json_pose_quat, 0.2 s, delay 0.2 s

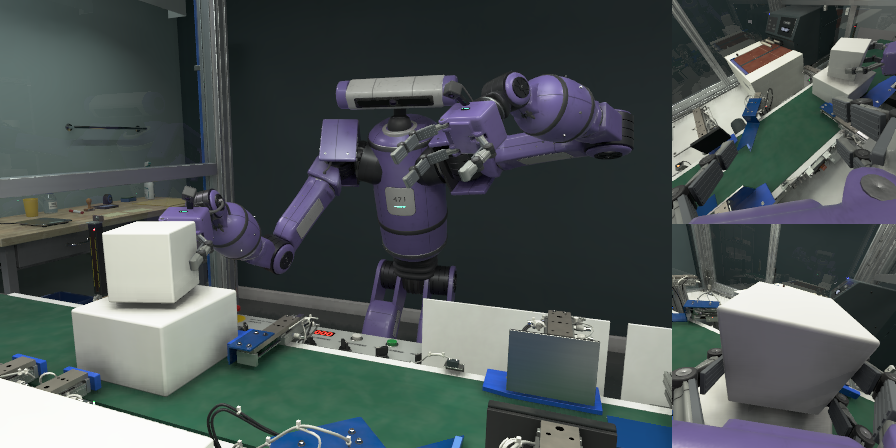R 830 -230 1079, 91 29 -30, 30 -95 -1, 115. L 672 222 1240, 71 -41 -57, -50 -87 0, 128. Camera 1497 409 1299, -90 -39 -17, -40 92 -1
{"right": {"position": [0.830, -0.230, 1.079], "rotation": [0.092, -0.796, -0.120, -0.586], "gripper": 0.115}, "left": {"position": [0.672, 0.222, 1.240], "rotation": [0.121, 0.856, -0.227, 0.448], "gripper": 0.128}}

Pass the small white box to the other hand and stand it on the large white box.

{"right": {"position": [0.830, -0.230, 1.066], "rotation": [0.087, -0.793, -0.119, -0.591], "gripper": 0.128}, "left": {"position": [0.671, 0.222, 1.240]}}
